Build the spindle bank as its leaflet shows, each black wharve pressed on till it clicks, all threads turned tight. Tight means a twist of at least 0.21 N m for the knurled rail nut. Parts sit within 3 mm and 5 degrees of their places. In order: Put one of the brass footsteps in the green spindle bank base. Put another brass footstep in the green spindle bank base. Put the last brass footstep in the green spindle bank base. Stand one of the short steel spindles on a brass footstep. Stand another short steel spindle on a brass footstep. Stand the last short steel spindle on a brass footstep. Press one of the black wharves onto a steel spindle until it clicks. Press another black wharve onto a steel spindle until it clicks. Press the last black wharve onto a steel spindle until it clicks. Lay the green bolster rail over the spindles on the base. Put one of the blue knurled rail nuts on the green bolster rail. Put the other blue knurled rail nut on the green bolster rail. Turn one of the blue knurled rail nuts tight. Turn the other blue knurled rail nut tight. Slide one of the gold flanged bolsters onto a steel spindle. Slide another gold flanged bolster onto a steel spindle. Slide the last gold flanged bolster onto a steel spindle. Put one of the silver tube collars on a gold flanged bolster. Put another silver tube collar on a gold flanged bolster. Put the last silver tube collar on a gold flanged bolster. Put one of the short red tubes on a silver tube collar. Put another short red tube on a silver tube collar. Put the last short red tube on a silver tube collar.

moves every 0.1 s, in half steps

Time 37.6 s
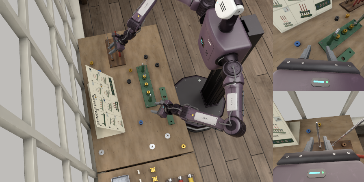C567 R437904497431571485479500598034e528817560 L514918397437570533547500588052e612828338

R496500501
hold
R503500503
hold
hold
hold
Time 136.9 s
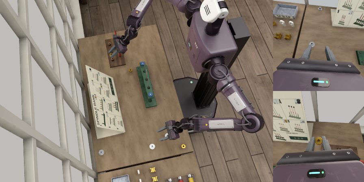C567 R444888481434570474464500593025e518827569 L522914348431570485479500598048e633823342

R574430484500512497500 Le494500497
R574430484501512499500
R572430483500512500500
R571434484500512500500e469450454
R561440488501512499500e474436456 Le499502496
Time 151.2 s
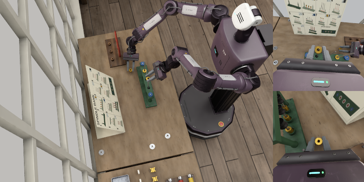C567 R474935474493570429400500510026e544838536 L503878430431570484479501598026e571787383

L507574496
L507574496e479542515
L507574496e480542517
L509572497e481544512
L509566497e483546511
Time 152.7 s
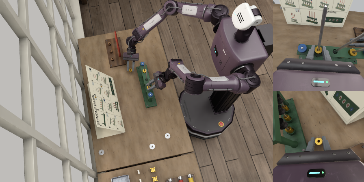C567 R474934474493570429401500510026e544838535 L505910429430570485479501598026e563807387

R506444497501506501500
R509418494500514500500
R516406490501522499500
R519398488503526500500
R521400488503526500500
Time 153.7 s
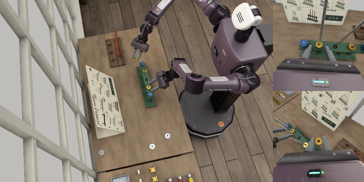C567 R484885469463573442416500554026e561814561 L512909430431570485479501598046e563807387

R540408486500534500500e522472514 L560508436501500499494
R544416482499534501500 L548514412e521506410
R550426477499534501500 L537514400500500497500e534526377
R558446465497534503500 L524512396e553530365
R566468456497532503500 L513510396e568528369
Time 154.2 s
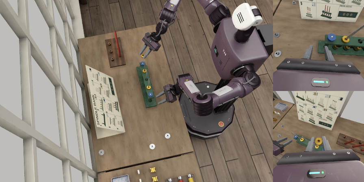C567 R497866463445571456437500578026e565807563 L522912404432572485479501598040e571810361

R569490444497532503500 L501510395501498499500e582528378
R566506439499532501500 L491510397e590524395
R553512446500528500500 L483512397500498500500e590528415
R536510459501522499500 L476514398e583536430
R523508478500516497500 L476520401500498503500e577542444
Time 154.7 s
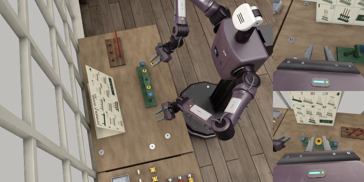C567 R511868449435570471458499591026e551797543 L517916376432572484477500597040e595818334

R514506492499510499500 L479522404e573544457
R509502497500506500500 L481524406e564544471
R506500500 L483526405499502501500e553538479
L486532402e537526486
L487532406500502503500e523524495
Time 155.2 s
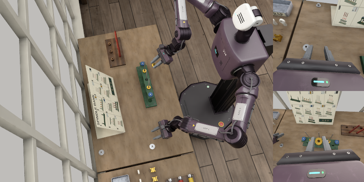C567 R512868448434570473462499592026e549795537 L512923351432571483477500597040e611828326

L490526423500504503500e520518495
L494516442e506516500
L498510463
L499504479
R503498503 L500502489
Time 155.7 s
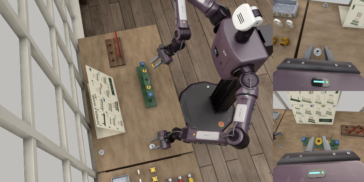C567 R512868448434570473462499592026e549795537 L510929336431570485478500598040e615831325

L501500496
hold
L501498501
L501498501
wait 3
R501500504 L501496504
R503500506 L500496506
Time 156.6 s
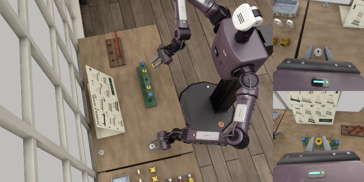C567 R512868448434570473462499592026e549795537 L510929336431570485478500598040e615831325

hold
R501498504
hold
hold
R489498497499502499500 L501520504499502499500
R473500490 L501540504499502499461
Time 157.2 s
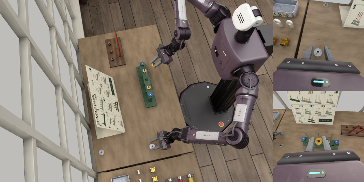C567 R511868448434571473462500593026e549795537 L510931336431571485479500598040e613831325

R463502485 L501536504
R462502487 L501522501
R470500490499500501500 L501508501
R480500494
R489500497 L503496503
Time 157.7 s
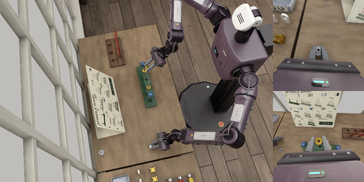C567 R502869445434571473463500593026e547797535 L510937336431571485479500598016e611834327

R494500500
R499504501
R501508501
R503516503
R503524503
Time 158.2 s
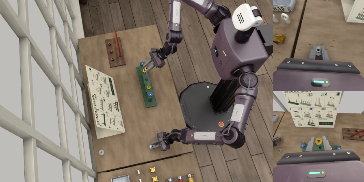C567 R501871444434570473463500593026e546799534 L510937336431571485479500598016e611834327

R503544503
R503564503
R503574503e487534493
R503574503e489532491
R504574504
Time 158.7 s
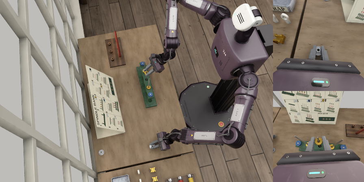C567 R501889444434570473463500593026e543806532 L510937336431571485479500598016e611834327

R504574504
R506570503
R503560503
R503544503
R503528503
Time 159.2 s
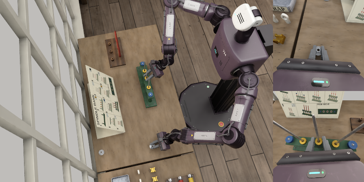C567 R501907444434570473463500593026e541816530 L510937336431571485479500598016e611834327

R503516503
R501510501
R501506501
hold
R503500503
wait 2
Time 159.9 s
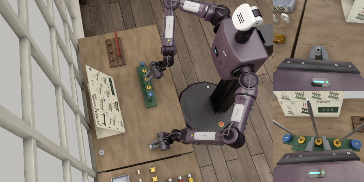C567 R501910444434570473463500593026e540817529 L510937336431571485479500598016e611834327

R503502503499500499519 L503472511500502500500
L503448525500504500500
L504434552500508500500
L506432578500510500500
L507434593500510500500e497480500
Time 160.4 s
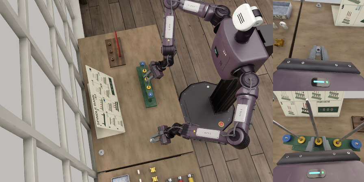C567 R501910444434570473463501593033e541817529 L511924347430571489484500599016e615830325

L507438596500510500500e487476501
L507438596500510500500e482482507
R506496503 L506440595500510500500
R528492512 L507440596500510500500
R548488526 L507440596500508500500
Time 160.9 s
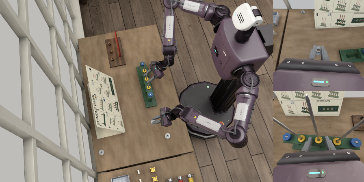C567 R504910445435571473463501593045e541817530 L512908372429571495494500600016e611825325

R540478558501512501500e514492534 L507438596500508500500
R524472588501524501494e521488547 L507438596499510499500e442480526
R506468603500528500500e530488563 L507438596499510499500e436476532
R490468610500526500500e541486574 L507438596500510500500e437472536
R484470613500526500500e550488577 L507438596500510500500e436470543
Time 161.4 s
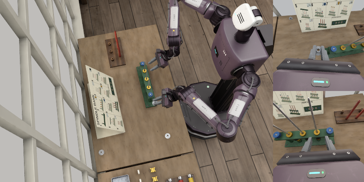C567 R508902468431570485480501598041e549814546 L514891398430571502503500600016e597819332

R484470610500526500500e557496576 L507436593500510500500e433468549
R483470609500526500500e565514579 L507436593500510500500
R483468609501524499500e570518574 L507438588500508500500
R487470610501524499500e570510563 L508450574500506500500
R487468607501526501500 L506462555500506500500
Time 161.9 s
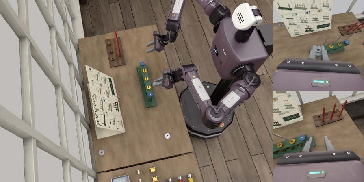C567 R504894498430571502503501600039e568816567 L516875423430571507511501599016e581810346

R486468606501526501500 L505474534
R487468604500526500500 L504482518500502500500
R489468606500526500500 L503490509
R490468605501526501500 L501494504
R493474585503520500500 L503496503501502501500
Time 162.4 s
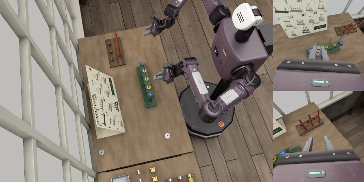C567 R500886528432571519528501596039e587821577 L516871429430571508513501599016e578807351

R496482562501516499500
R498486535500510500500
R500490520500506500500
hold
R501498501
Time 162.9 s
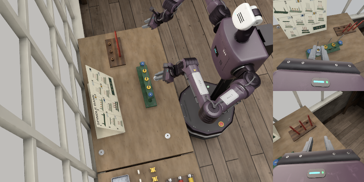C567 R499883538434571525536501593039e592823579 L516870429430571509514500599016e578807351

hold
hold
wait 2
R504496496 L503500497
R503496494 L504500496
R503496494
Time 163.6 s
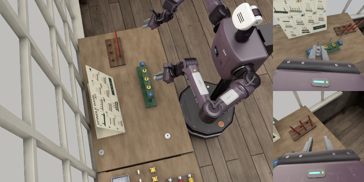C567 R499883537434571525536501593039e591823579 L516871429430571509514500599016e578807350

hold
L503498497
hold
L499498499
L486498500
L472500502
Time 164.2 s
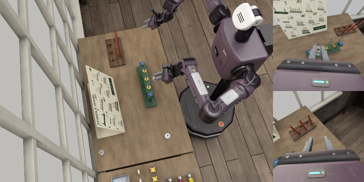C567 R499883537434571525536501593039e591823579 L514871429430571509514501599016e578808350

L463502502
L463502502500500500500
L472500502
L482500501
L492500500
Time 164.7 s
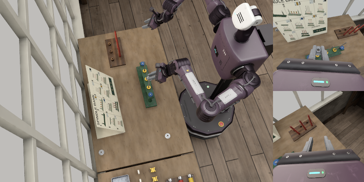C567 R499883537434571525536501593039e591823579 L505872429430571509513501599016e576809353

L497500500
L501504499
L503510497
L503516497
L504528499
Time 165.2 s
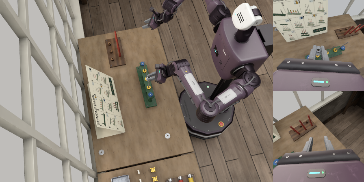C567 R499883537434571525536501593039e591823579 L505875429430571509514501599016e576811353

L503548500
L503564500e494528503
L503566500
L503562500
L503558500
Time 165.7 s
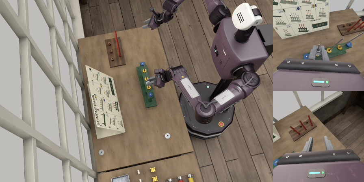C567 R499883537434571525536501593039e591823579 L504892430430571509514501599016e574818353

L503556497
L503558497
L504554499
L503538500
L503520500
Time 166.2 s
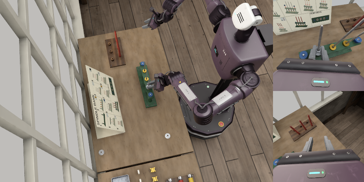C567 R499883537434571525536501593039e591823579 L504905430430571509513501599016e574825354

L504508499
L503504497
hold
hold
R487506484501500501500 L501500499500500500520
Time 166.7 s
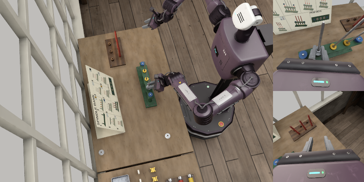C567 R499883537434571525536501593039e591823579 L505906430430571509514500599016e574826354

R471514467
R458522451
R453524446e411466455
R457522450e421472454
R465516459e440480458
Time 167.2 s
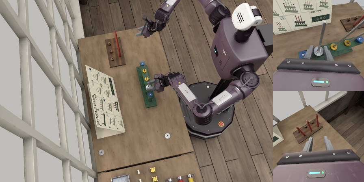C567 R486890525434571525536500593039e572815569 L504907430430571509514500599036e574826354

R481512471
R490504484 L508494500
L530492496e503492492
L551488487e516490482
R503496497 L561488460e533486457
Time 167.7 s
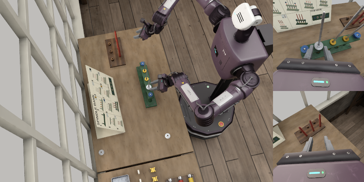C567 R484891522434571525536500593039e566814565 L510905429430571509514501599036e575825352

L557490430500502500504
L545494411
R503498497 L534496403501502499500
L528496400
L527496399500502500500
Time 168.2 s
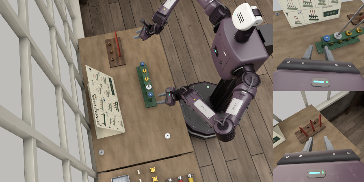C567 R484891522434571525536500593039e566814565 L522904403431571511515500599040e597820332

L527496401
L527496401500502500500e614514456
L525496400e614516470
L527496399500502500500e608510479
L527496399e599506493
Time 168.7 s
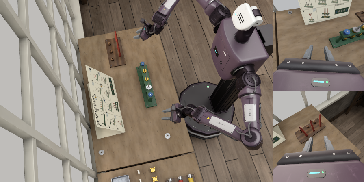C567 R484891522434571525536500593039e566814565 L529903375431571512517500599040e628823322

L527496399500502500500
L528498400500502500500
L528496400500502500500
L530496401500502500500
L529496407500502500500
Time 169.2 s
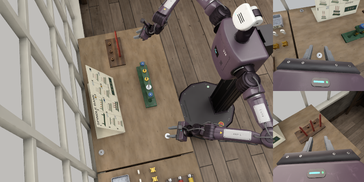C567 R484891521434571525536500593039e566814565 L536902348431571514519500598040e652825323

L525496423500502500500
L519496442
L512498463
L506498480
L503498492
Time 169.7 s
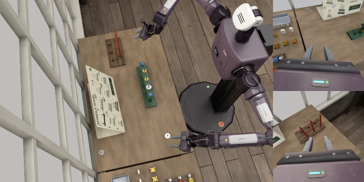C567 R484891521434571525536500593039e566814565 L540901335431571514520500598040e659826325

hold
hold
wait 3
R501500504 L501498504
R500500506
L501498504
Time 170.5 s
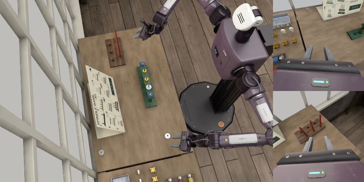C567 R484891522434571525536500593039e566814565 L540901336431571514520500598040e659826325

hold
L501498501
hold
B502499506
B506499516
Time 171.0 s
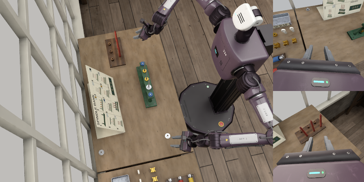C567 R483891521434571525535500594039e565814565 L540901335431571514519500598040e659826325

B510498528
B514497539
B518496549
B521495557
B523495564
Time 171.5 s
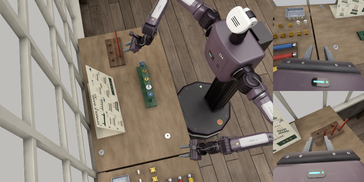C567 R464891491430571512517500598039e540814551 L554901318430571501501500600040e671826329

B525495570
B527495574
B528495576
B528495577
B527495576
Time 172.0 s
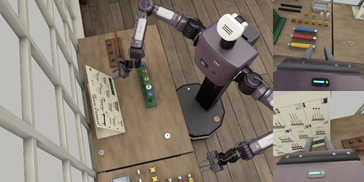C567 R446891437430571492489500599039e503814518 L581901298432571481473500596040e690826341

B526495574
B525495569
B523495562
B520496555
B516497546
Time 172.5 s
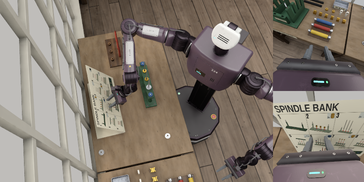C567 R443891390434571475465500594039e478814480 L608901287439571465450500587040e704826356

B512497536
B509498525
B505499514
hold
hold
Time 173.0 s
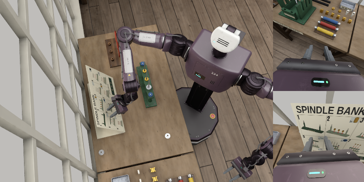C567 R445891377435571471459500591039e472814466 L616901285441571461445500583040e708826362

hold
hold
hold
R510500476501498499500
R519500451501494496500
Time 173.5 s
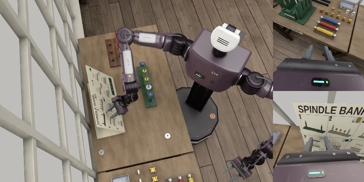C567 R446891374436571471458500591039e472814464 L616901285441571461445500583040e708826362

R525500425501492496500
R525496411501492496500
R518490404503494494500
R507484404
R491482408500502500500e524490407
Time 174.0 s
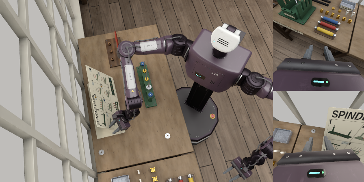C567 R450889348441574469454500589039e474811441 L616901285441571461445500583040e708826362

R478486412500504500500e529494407
R469504413499506501500
R464528420497506503500
R463554436497506503500
R462572453499504504500
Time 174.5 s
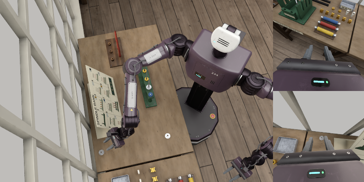C567 R441897327438573472459500591039e483816418 L616902285441571461445500583040e708826362

R461584471497502506500
R461588485
R460590499497498503500
R462590509
R467576515
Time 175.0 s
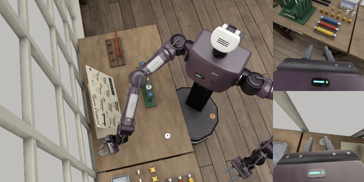C567 R432919323436572472459500591039e490832409 L616901285441571461445500583040e708826362

R473558518
R483538517
R489524514499500501500
R494512508
R496504507
